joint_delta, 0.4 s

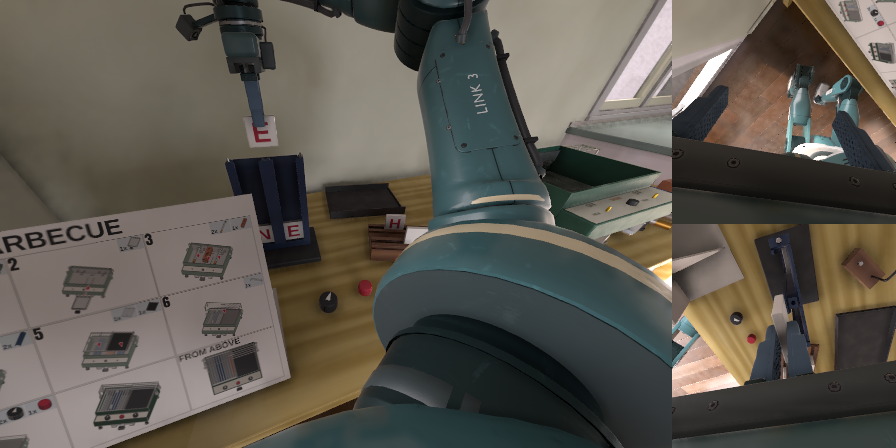R joints -35 146 43 63 -48 103 -36, 494 -327 1103, -2 0 -100, 78 -63 -1, 8. L joints 154 59 -110 107 -48 115 -128, 309 288 1110, 0 1 -100, 0 -100 -1, 110. Torso joints 249. Base. Head -50 36. Camera 86 -67 1193, 52 -62 -59, -77 -64 0

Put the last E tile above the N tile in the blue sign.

R346498755432338568548492 L500501500501500500501500 B500500500 E500500
